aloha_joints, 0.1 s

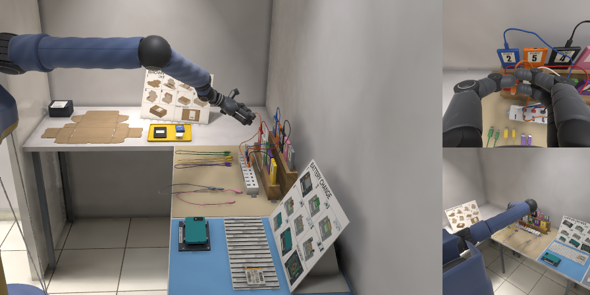R joints 55 102 -83 92 -27 -45 -121, 507 -1140 241, 30 -81 -50, -95 -25 -17, 0, tips 0 -12 158, 15 6 158, -15 11 160. Torso joints 845. Base. Camera -1539 -1181 1012, 91 8 -42, 10 -99 3
[0.957, 1.776, -1.444, 1.599, -0.465, -0.790, -2.111, 0.00, 0.000, -0.012, 0.158, 0.015, 0.006, 0.158, -0.015, 0.011, 0.160, 0.845, 0.000, 0.000, 0.000]

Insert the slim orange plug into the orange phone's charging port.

[0.827, 1.795, -1.480, 1.594, -0.095, -0.896, -2.394, 0.00, 0.000, -0.005, 0.154, 0.015, 0.004, 0.158, -0.015, 0.004, 0.157, 0.845, 0.000, 0.000, 0.000]
